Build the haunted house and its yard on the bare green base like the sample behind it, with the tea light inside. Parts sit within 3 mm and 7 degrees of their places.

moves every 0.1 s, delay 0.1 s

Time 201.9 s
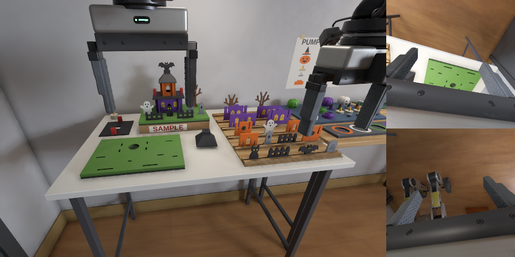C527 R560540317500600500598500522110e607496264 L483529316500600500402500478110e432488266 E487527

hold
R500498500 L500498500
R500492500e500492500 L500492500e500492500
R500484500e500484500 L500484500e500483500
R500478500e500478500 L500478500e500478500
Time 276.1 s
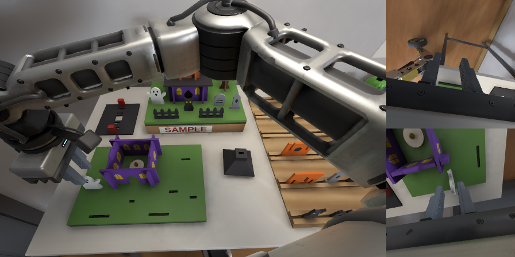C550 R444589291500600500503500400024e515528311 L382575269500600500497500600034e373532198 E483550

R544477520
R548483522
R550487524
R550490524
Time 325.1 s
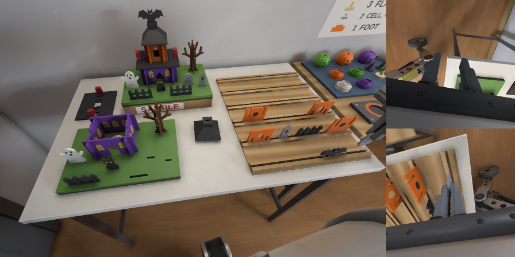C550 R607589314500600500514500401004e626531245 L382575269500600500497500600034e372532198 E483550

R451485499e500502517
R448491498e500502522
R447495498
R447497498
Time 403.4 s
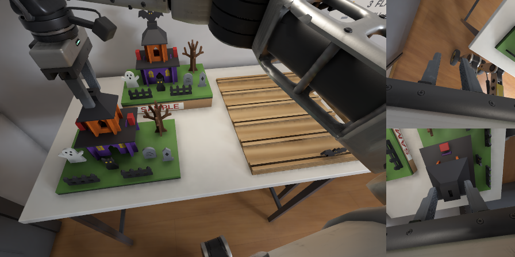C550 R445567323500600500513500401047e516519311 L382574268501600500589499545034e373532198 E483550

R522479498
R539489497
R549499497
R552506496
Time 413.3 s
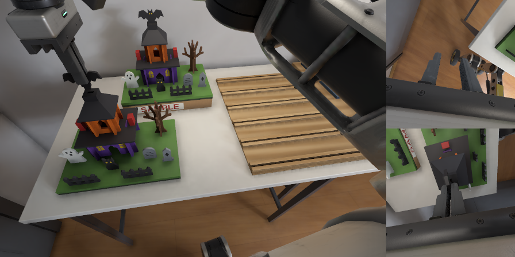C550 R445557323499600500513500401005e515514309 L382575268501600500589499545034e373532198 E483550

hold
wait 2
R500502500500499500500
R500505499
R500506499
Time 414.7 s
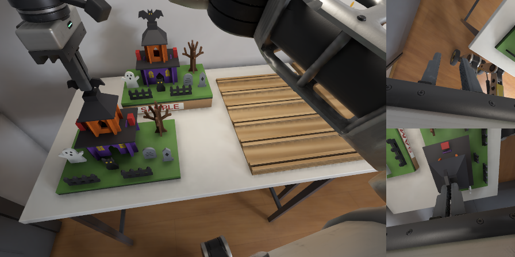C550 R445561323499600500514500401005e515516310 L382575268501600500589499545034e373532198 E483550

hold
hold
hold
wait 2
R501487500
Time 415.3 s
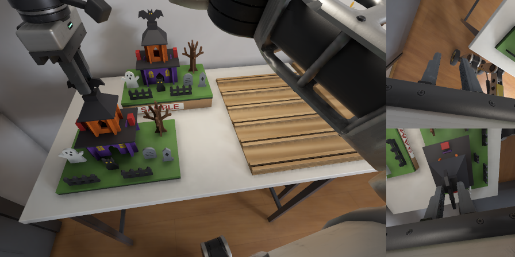C550 R445561323499600500514500401024e515516310 L382575268501600500589499545034e373532198 E483550

R505476501500500500540
R517474505500500500540
R532480510500500499540
R542489514500500500516
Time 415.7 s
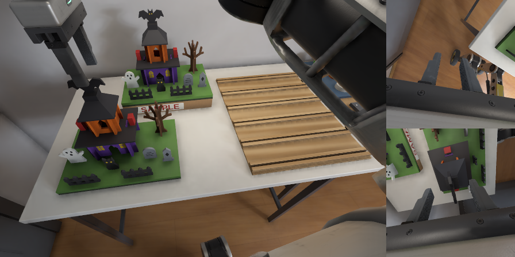C550 R452551325500600500514500401077e521511311 L382575268501600500589499545034e373532198 E483550

R546498515
R548504515
R548506515
R547507515
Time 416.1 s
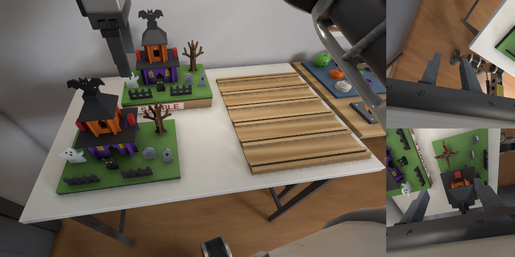C550 R472552332499600500514500401080e542512318 L382575268501600500589499545034e373532198 E483550

R546507514
R538506511
R528505508
R515503505
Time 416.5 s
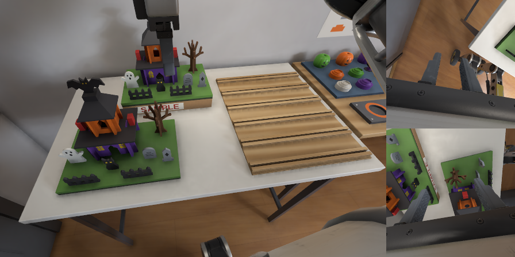C550 R489555336499600500514500401080e557515319 L382575268501600500589499545034e373532198 E483550

hold
hold
hold
hold
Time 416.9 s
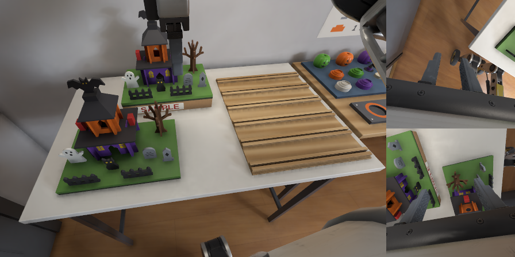C550 R490555337500600500514500401080e558516319 L382575268501600500589499545034e373532198 E483550

hold
hold
hold
hold
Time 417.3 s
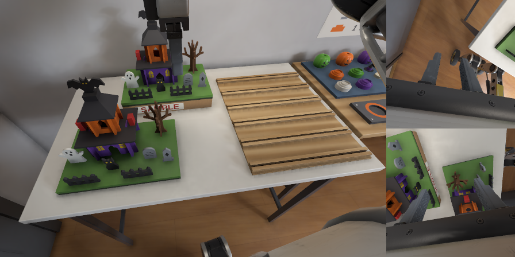C550 R490555337500600500514500401080e558515319 L382575268501600500589499545034e373532198 E483550

hold
hold
hold
hold
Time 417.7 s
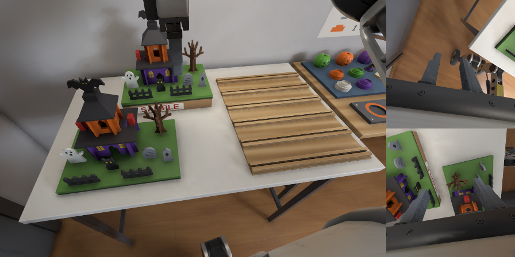C550 R490555337500600500514500401080e558515319 L382575268501600500589499545034e373532198 E483550

done
